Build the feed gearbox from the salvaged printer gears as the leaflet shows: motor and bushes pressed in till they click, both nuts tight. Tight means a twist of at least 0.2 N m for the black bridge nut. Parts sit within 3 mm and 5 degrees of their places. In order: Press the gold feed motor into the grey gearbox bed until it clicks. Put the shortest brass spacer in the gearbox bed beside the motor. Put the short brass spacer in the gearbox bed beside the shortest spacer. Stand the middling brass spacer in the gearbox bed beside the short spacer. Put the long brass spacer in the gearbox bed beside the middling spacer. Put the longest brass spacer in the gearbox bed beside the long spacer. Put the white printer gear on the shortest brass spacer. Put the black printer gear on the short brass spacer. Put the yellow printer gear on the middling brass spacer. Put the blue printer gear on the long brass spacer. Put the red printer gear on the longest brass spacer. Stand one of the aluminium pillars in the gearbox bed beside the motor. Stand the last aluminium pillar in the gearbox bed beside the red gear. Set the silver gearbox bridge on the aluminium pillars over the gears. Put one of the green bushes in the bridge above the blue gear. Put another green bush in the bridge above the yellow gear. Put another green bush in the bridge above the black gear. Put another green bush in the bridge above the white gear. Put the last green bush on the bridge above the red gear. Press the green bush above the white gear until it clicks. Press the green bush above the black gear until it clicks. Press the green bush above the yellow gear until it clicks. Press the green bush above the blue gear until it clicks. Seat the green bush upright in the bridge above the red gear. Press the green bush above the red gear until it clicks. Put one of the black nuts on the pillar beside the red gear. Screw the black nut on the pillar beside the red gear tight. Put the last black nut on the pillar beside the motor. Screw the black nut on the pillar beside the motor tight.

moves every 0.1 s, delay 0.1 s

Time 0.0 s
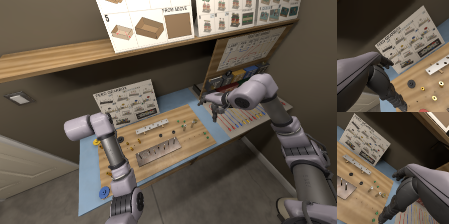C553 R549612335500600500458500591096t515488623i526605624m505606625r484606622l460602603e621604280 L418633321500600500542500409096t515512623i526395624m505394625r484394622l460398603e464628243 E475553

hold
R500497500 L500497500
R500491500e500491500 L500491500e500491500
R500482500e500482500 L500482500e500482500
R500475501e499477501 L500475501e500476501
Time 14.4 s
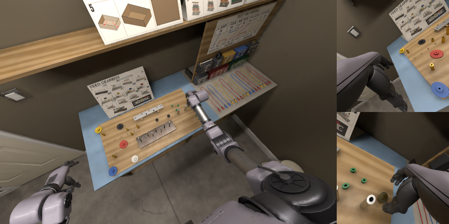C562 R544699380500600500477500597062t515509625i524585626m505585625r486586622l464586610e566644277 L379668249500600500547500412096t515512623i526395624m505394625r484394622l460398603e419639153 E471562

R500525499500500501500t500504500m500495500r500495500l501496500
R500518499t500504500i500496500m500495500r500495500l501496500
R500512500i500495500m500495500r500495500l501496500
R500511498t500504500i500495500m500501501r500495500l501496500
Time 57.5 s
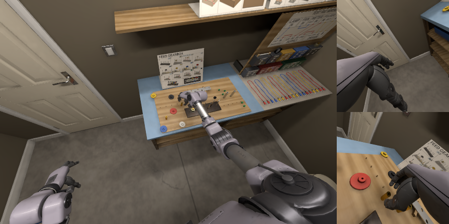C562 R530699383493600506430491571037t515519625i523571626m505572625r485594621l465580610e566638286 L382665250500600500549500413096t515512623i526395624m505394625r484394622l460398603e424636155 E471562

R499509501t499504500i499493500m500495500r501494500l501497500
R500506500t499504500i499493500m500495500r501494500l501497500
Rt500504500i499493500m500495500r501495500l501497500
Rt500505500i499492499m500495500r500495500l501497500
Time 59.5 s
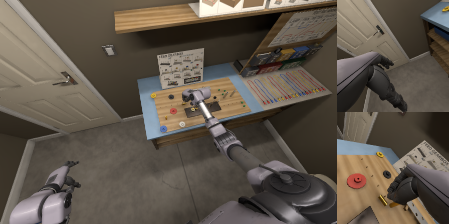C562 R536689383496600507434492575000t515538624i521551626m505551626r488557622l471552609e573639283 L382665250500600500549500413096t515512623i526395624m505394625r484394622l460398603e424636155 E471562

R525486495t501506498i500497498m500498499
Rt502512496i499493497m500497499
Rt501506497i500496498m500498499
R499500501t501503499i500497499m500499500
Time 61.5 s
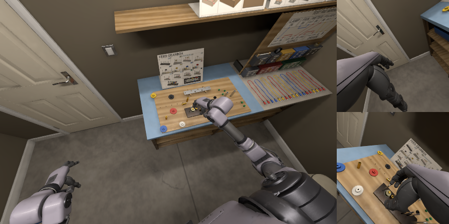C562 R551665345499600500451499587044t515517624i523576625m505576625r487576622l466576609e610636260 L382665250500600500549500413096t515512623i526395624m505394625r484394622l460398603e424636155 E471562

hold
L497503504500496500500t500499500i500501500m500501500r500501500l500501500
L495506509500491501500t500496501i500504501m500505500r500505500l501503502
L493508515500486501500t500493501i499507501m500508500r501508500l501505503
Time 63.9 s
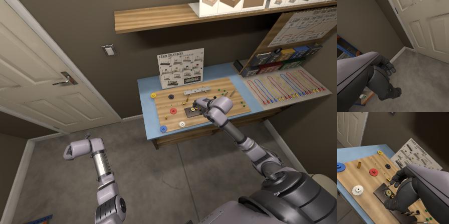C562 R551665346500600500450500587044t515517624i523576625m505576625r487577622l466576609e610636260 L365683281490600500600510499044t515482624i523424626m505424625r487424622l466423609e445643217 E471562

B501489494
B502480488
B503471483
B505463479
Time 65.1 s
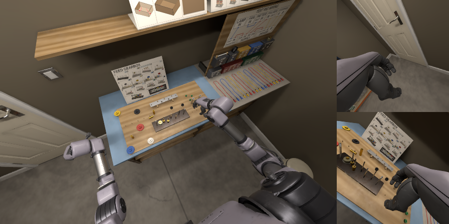C561 R553665347499600500451500587044t515517624i523576625m505576625r487577622l466576609e608636260 L366683284490600500599510498044t515482624i523424626m505424625r487424622l466423609e443643215 E471562

B507426457
B507427458
B507428459
B507430461
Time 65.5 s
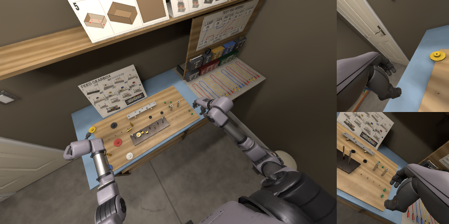C562 R555667346499600500451500587044t515517624i523576625m505576625r487577622l466576609e610638259 L368685283490600500600510498044t515482624i523424626m505424625r487424622l466423609e444645215 E471562

B507434462
B506439465
B506445468
B505450472
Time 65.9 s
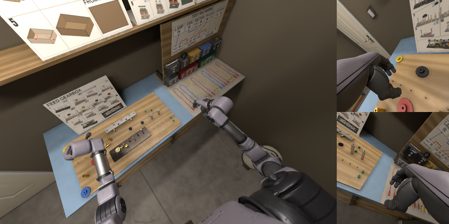C561 R554667348499600500450500587044t515517624i523576625m505576625r487577622l466576609e611637262 L368684283490600500600510500044t515482624i523424626m505424625r487424622l466423609e446645216 E471562

B505456475
B504464479
B503472484
B502480489
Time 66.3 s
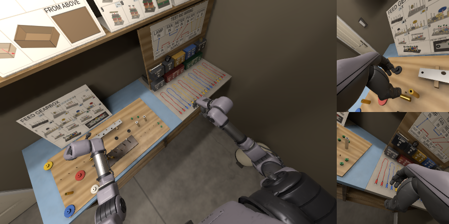C562 R554667346499600500451500587044t515517624i523576625m505576625r487577622l466576609e611638260 L368685283490600500600510499044t515482624i523424626m505424625r487424622l466423609e446645217 E471562

B502489494
hold
hold
hold
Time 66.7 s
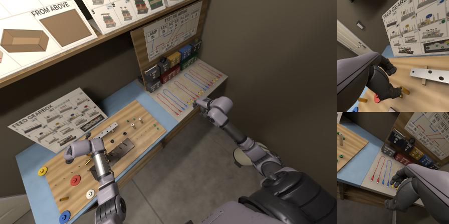C562 R553669346499600500450500587044t515517624i523576625m505576625r487577622l466576609e612640261 L366687281490600500600510499044t515482624i523424626m505424625r487424622l466423609e447647217 E471562

hold
hold
hold
L502497496500504500500
L505494491499509499500
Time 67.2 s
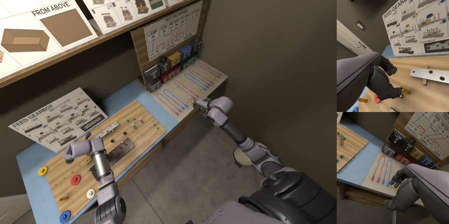C562 R553666344499600500451500587044t515517624i523576625m505576625r487577622l466576609e612637258 L367684280490600500600510499044t515482624i523424626m505424625r487424622l466423609e447644215 E471562

L507492485498514499500
L509491483498516498500
L509490480499518498500
L509489481499518498500
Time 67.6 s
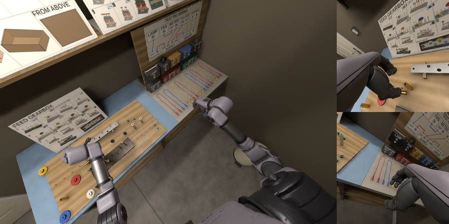C562 R553669346499600500450500587044t515517624i523576625m505576625r487577622l466576609e612640261 L369684276492600500598508482044t515482624i523424626m505424625r487424622l466423609e448651209 E471562

L510488481499518498500
L510488481499518498500
L509489481499518498500
L509489481499518498500
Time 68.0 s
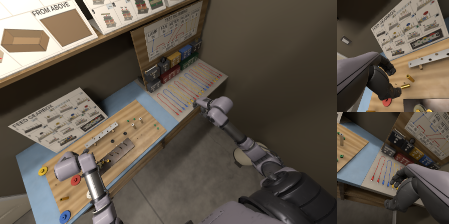C562 R553669346499600500450500587044t515517624i523576625m505576625r487577622l466576609e612640261 L373679269494600500590506457044t515482624i523424626m505424625r487424622l466423609e447653196 E471562

L510489481499518498500
L509489482499518498500
L509489481499518498500
L509489481499517498500
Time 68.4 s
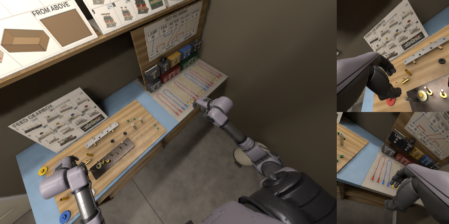C562 R553669346499600500450500587044t515517624i523576625m505576625r487577622l466576609e612640261 L378675261496600500576503435044t515482624i523424626m505424625r487424622l466423609e442653181 E471562

L509489481500517497500
L509489482500518497500
L507492485500515498500
L506496490500510498500
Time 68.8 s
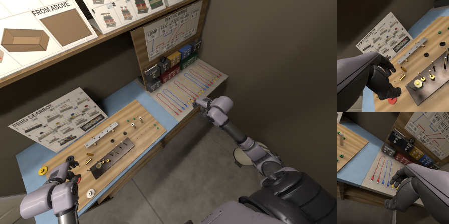C562 R553669346499600500450500587044t515517624i523576625m505576625r487577622l466576609e612640261 L382670253498600500557501418044t515482624i523424626m505424625r487424622l466423609e431646164 E471562

L503498494500505499500
hold
hold
hold
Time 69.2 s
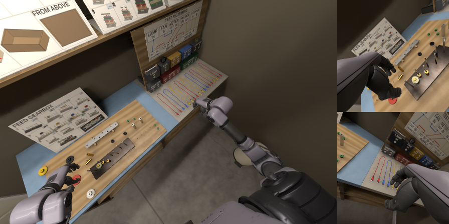C562 R553669346499600500450500587044t515517624i523576625m505576625r487577622l466576609e612640261 L383669250499600500549500413044t515482624i523424626m505424625r487424622l466423609e426641156 E471562

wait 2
Rt500497501i500504501m500496498r500499499
Rt500488501i501514502m500480487r501486494l501494500
Rt500478500i502523500m500472471r502470477l505474491
Rt500475498i502523498m500473458r502467458l507464473
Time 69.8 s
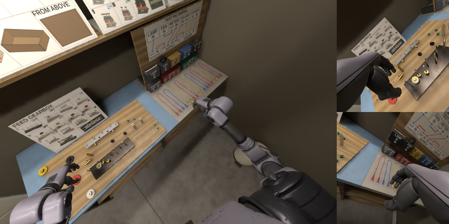C562 R553669346500600500450500587047t515514625i524581627m505570622r487573620l466575609e612640261 L383669250499600500549500413044t515482624i523424626m505424625r487424622l466423609e426641156 E471562

Rt501481497i502515497m500487464r501479455l506468458
Rm500495481r500493468l502486461
Rm500498493l500497479
Rt500499500i500501500m500500496r500500494l500501491
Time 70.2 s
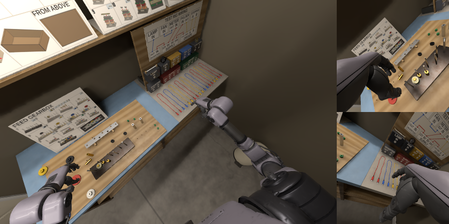C562 R553669346499600500450500587070t515489623i526604624m505544578r489540572l473536569e612640261 L383669250499600500549500413044t515482624i523424626m505424625r487424622l466423609e426641156 E471562

hold
Rm500501498
hold
Rt500502500i500494501
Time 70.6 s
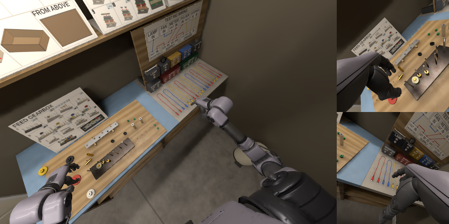C562 R553669346499600500450500587072t515488623i526605624m505544574r489540566l473537560e612640261 L383669250499600500549500413044t515482624i523424626m505424625r487424622l466423609e426641156 E471562

R500503502500503497500t500505501i499491501
R500506504501506494500t500508501i499489501
R498509506502508490500t499510501i499490500 L499500500
R499511507502509488500t499511500i499490500
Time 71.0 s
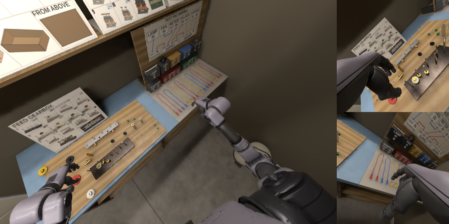C562 R553671347505600501455501589060t516494624i525595626m505544574r489540566l473537560e607644260 L383669250499600500549500413044t515482624i523424626m505424625r487424622l466423609e426641156 E471562

R498512508503511487500t500511500i499489500
R499512508504511486500t500511500i499489500
R499512508504511486500t500511500i499489500
R499512508504511487500t500511500i499489500
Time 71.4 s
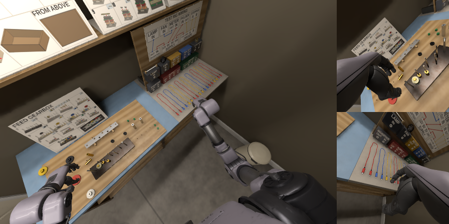C562 R554676351523597503470504595040t515507624i524581626m505544574r489540566l473537560e585653257 L383669250499600500549500413044t515482624i523424626m505424625r487424622l466423609e426641156 E471562

R499512508505511487500t500511500i499493500
R499513508506510486500t500509500i499495500
R498513508506510486500t500504500i500499500
R499513508506510487500t501508499i499486497m500500499r500500499l500500498
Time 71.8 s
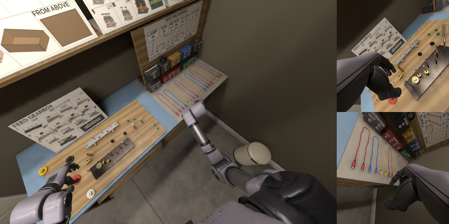C562 R554680354541591504485502599023t515520624i523572626m505544574r489540566l473537560e569655256 L383669250499600500549500413044t515482624i523424626m505424625r487424622l466423609e426641156 E471562

R499513508507510487500t500499500i500498500m500499500r500499500l500500499
R500513508508509487500t500501500
R499513508508509487500t500500501m500500501r500500501l500500501
R499512508508508488500
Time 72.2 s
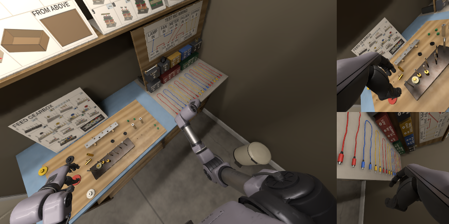C562 R555685357557582506499493600019t515521624i522569625m505543574r489540566l473537559e559655256 L383669250499600500549500413044t515482624i523424626m505424625r487424622l466423609e426641156 E471562

R499510506507506490500
R500508504505504493500
R500504502503502497500
R500501501501501499500
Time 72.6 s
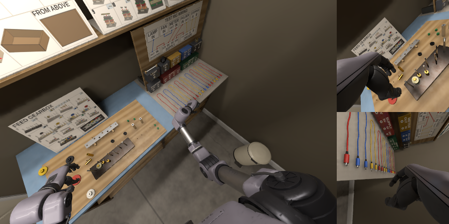C562 R555689360568573507506485599018t515523625i522570626m505544575r489540566l473537560e554654258 L383669250499600500549500413044t515482624i523424626m505424625r487424622l466423609e426641156 E471562

hold
hold
B500501501
B501505506
B502514516
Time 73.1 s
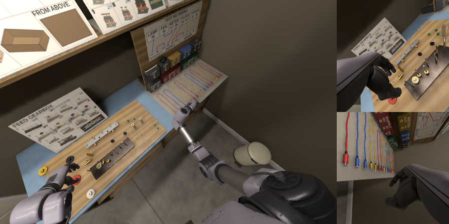C562 R555689360568573507506484599018t515523625i522570626m505544575r489540566l473537560e554654259 L383669250499600500549500413044t515482624i523424626m505424625r487424622l466423609e426641156 E471562

B502525528
B503536540
B504545550
B504551558
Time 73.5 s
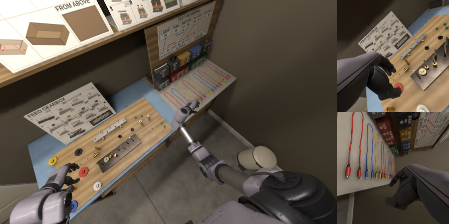C562 R548687357568573508505484599018t515523625i522570626m505544575r489540566l473537560e548652256 L378668246500600500550500414044t515482624i523424626m505424625r487424622l466423609e422639152 E471562

B504559568
B504563573
B504569579
L499500499500500500500 B504571580
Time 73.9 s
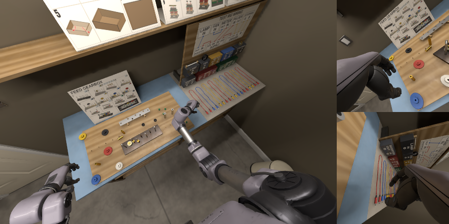C562 R545686354568573509504484599018t515523625i522570626m505544575r489540566l473537560e546651253 L376666241500600500551500414044t515482624i523424626m505424625r487424622l466423609e421638147 E471562

B504572581
B504570580
L501500500 B503569580
B503565575
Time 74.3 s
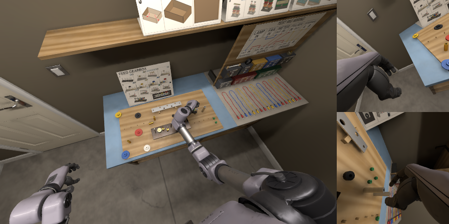C562 R543686356568573509503484599018t515523625i522570626m505544575r489540566l473537560e546651255 L375666241500600500552500415044t515482624i523424626m505424625r487424622l466423609e421637148 E471562

B503559568
B504553561
B504544551
R502500501 B503535540
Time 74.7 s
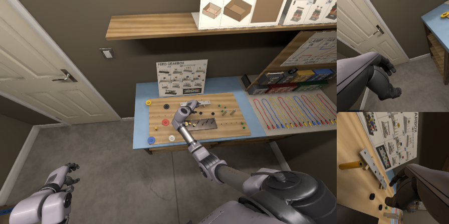C562 R547686354568573508506484599018t515523625i522570626m505544575r489540566l473537560e547651253 L376666244500600500550500413044t515482624i523424626m505424625r487424622l466423609e420637150 E471562

B502526529
B502516518
hold
hold
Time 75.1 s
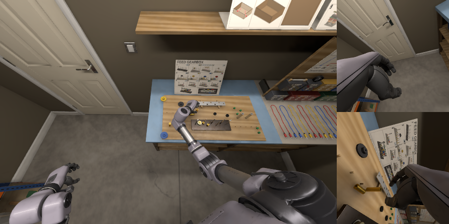C562 R555686358568573507506484599018t515523625i522570626m505544575r489540566l473537560e555651257 L384665248500600500550500413044t515482624i523424626m505424625r487424622l466423609e427637154 E471562

hold
hold
hold
hold
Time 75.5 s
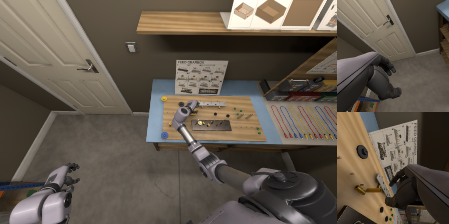C562 R557686358568573507506484599018t515523625i522570626m505544575r489540566l473537560e556651257 L385666249500600500549500413044t515482624i523424626m505424625r487424622l466423609e428637155 E471562

R501507500
R502515500
R503523500
R503527500
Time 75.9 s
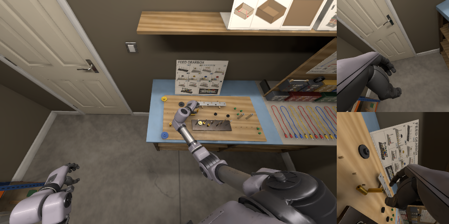C562 R557689358568573507506484599018t515523625i522570626m505544575r489540566l473537560e556651258 L385666249500600500549500413044t515482624i523424626m505424625r487424622l466423609e428637155 E471562

R502524500
R502517500500501500500
R501509500
hold
